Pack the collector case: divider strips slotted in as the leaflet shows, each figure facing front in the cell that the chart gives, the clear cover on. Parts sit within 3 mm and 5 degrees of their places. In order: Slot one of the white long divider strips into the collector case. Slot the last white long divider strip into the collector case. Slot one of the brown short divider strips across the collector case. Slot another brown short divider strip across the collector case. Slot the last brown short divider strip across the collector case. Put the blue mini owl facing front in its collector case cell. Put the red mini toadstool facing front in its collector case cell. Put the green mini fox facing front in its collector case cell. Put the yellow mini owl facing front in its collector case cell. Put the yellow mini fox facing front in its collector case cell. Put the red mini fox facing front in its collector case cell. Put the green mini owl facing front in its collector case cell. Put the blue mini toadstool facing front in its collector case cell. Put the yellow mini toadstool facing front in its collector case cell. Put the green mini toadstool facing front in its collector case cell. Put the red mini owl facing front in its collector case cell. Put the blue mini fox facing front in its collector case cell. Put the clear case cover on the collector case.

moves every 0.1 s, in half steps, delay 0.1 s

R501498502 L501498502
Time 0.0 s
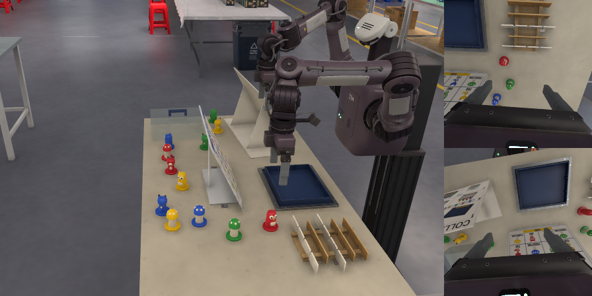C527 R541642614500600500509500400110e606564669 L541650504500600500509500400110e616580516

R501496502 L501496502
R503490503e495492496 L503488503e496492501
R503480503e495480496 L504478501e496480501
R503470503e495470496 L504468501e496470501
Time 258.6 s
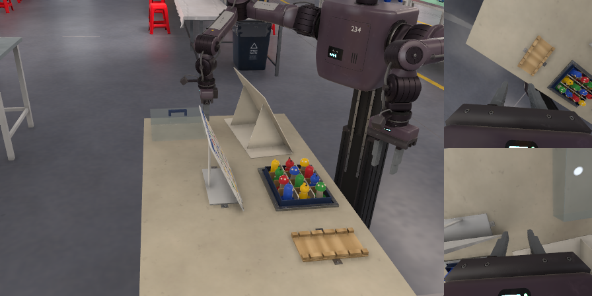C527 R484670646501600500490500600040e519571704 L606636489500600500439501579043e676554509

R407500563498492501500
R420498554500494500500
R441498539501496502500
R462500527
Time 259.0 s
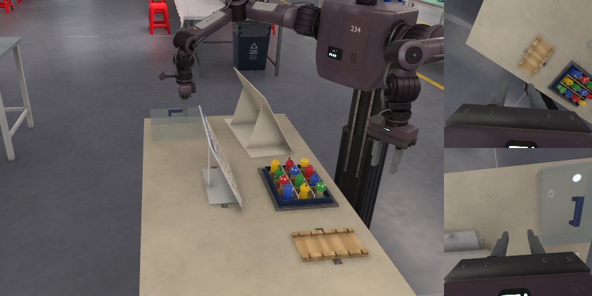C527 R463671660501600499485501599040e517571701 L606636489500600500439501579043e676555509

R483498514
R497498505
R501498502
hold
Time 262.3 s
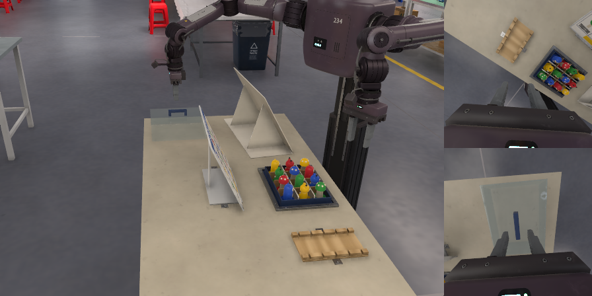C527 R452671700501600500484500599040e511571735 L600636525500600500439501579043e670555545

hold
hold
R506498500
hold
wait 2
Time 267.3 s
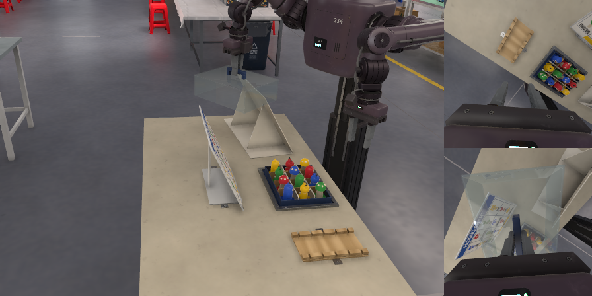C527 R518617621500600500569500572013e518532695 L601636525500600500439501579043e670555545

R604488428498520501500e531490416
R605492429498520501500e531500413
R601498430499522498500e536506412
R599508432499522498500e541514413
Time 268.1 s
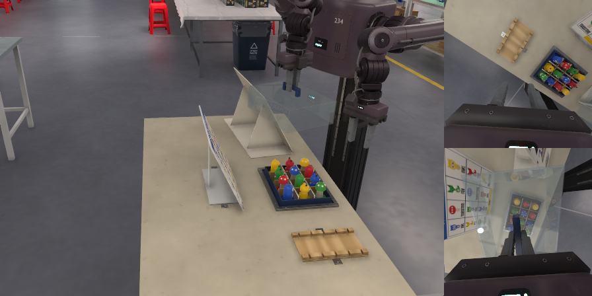C527 R563622590500600500590500544013e535533658 L601636524500600500439501579043e670554545

R536604477500526500500
R519614489499524498500
R507612496497520500500
R501602502498516501500
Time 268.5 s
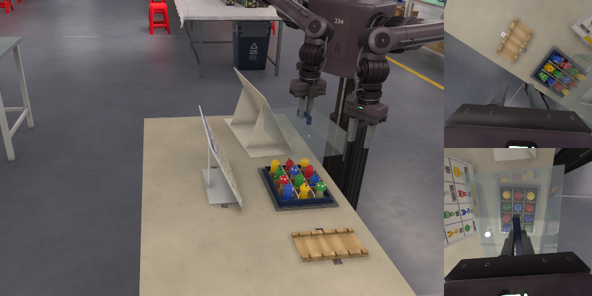C527 R572645583500600500597500525013e538548645 L601636524500600500439501579043e670554545

R498580504500512500500
R498556504500508500500
R497532505498506501500
R500512506
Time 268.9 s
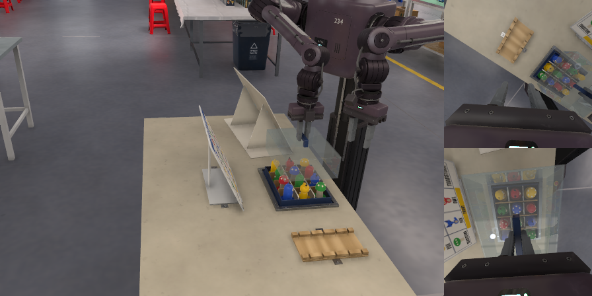C527 R573663582500600500599500515013e538560640 L600636524500600500439501579043e670555545

R498502504500500500500
hold
hold
hold
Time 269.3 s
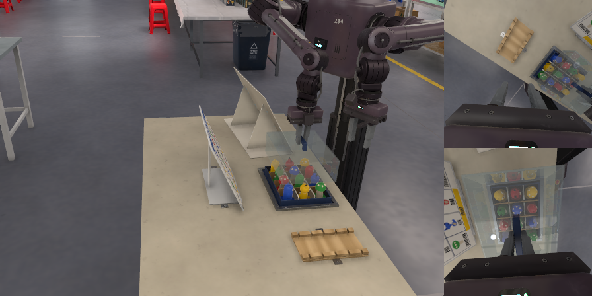C527 R572666583500600500599500514013e538562640 L601636524500600500439501579043e670555545

hold
hold
R500496506
hold
R498498504
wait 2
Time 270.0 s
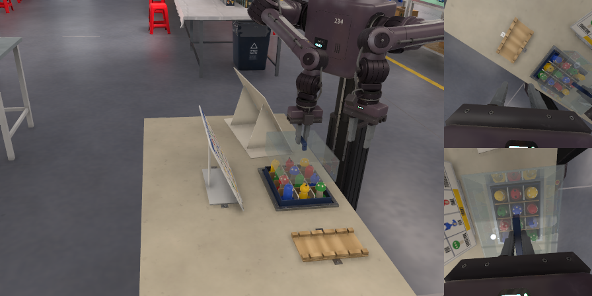C527 R572666583500600500599500514013e537562640 L601636524500600500439501579043e670555545

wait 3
R501500504
R501506504
R501520504
R501536504
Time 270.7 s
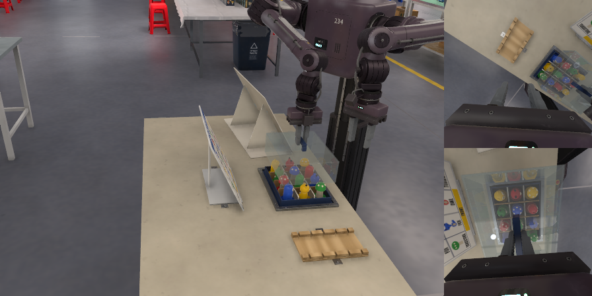C527 R572667583500600500599500514013e537562640 L601636524500600500439501579043e670555545

R500546503
R500552503500500500500e505548490
R501546504e505550493
R501538504
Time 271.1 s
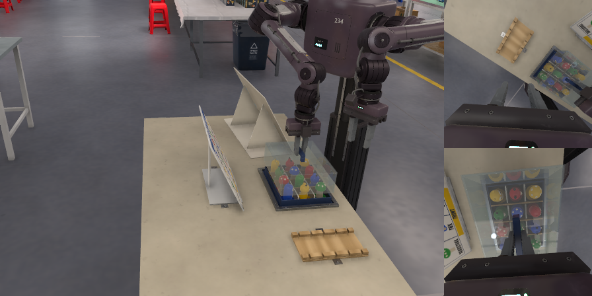C527 R572678583500600500599500514013e538570638 L600636524500600500439501579043e670554545

R500532503
R500526503e503534497
R501522504e503534497
R501518504
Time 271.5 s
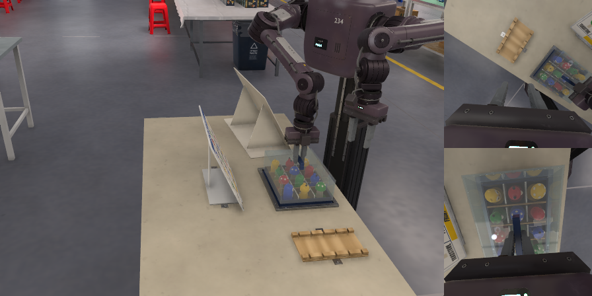C527 R572686583500600500599500514014e538578638 L601636525500600500439501579043e670554545

R500510503
R500504503
hold
hold
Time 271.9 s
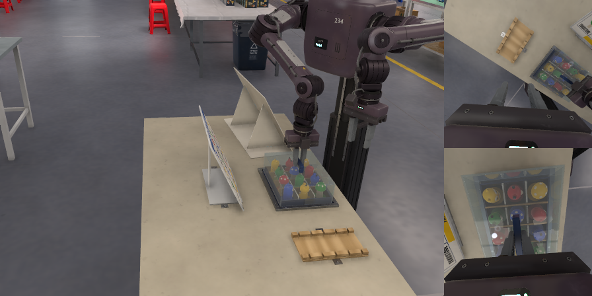C527 R572688583500600501599500514014e539580638 L601636524500600500439500579043e670554545

hold
R500498503500500500500
hold
hold
hold
R501498504500500500522
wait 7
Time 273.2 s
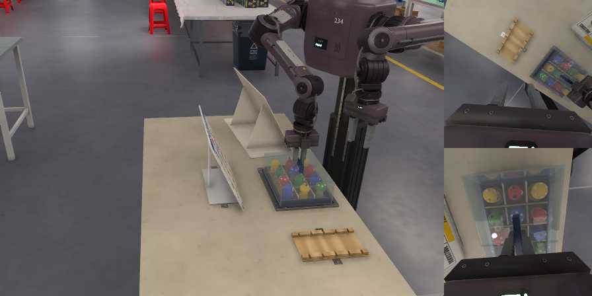C527 R572688583500600501599500515019e539580638 L601636524500600500439501579043e670554545

hold
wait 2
R500496503
R501486504498500501540
R501468504498500501540
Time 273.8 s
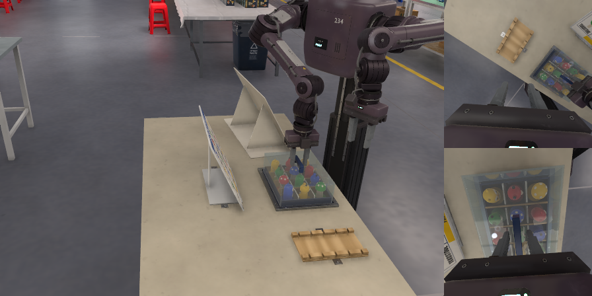C527 R572687583500600501599500515035e539580638 L601636524500600500439500579043e670554545

R500444503500500500540
R500418503499500498540
R498402504500500500540e486444512
R501398504502500499540e495440510
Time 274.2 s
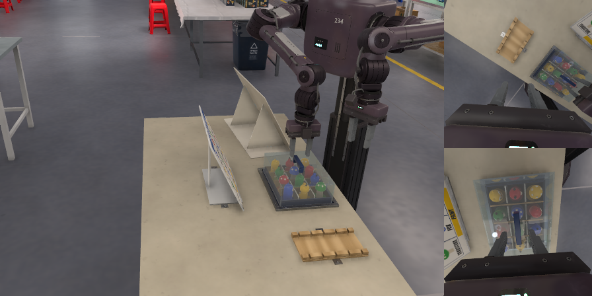C527 R572676583500600500599500515054e536573639 L601636524500600500439500579043e670554545

R503410503500500500540
R501432504500500500534
R500454503
R500476503e509482498
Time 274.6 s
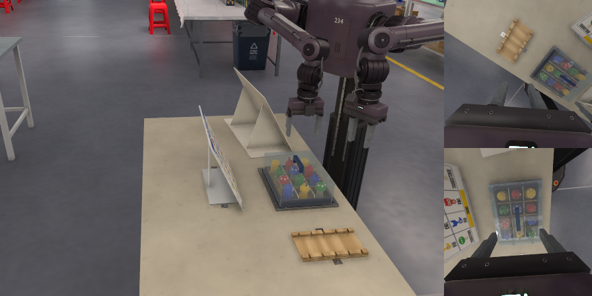C527 R572656583500600500599500515098e534562642 L601636525500600500439501579043e670554545

R500490503e510484497
hold
hold
hold
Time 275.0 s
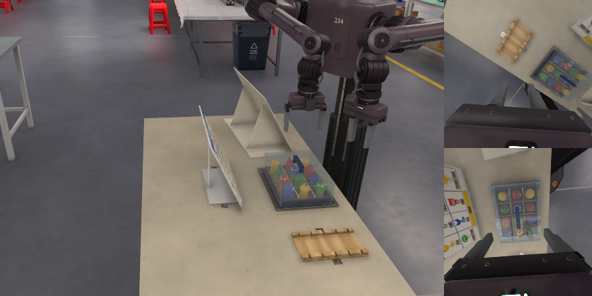C527 R572653583500600500599500514110e535559643 L601636524500600500439501579043e670554545

hold
hold
hold
hold
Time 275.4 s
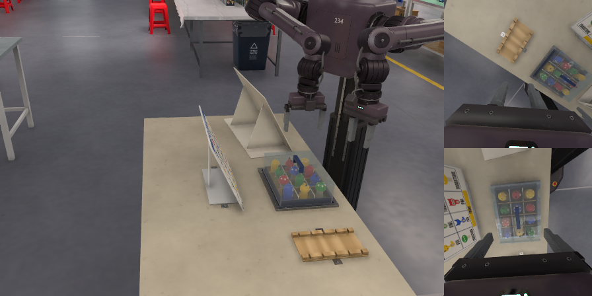C527 R572653583500600500599500515110e535559643 L601636524500600500439501579043e670554545

hold
hold
hold
hold
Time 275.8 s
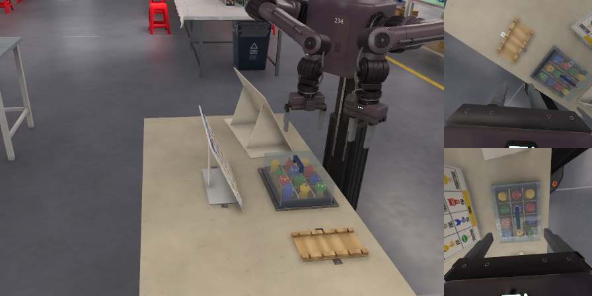C527 R572653583500600500599500515110e535559643 L601636524500600500439501579043e670554545

done
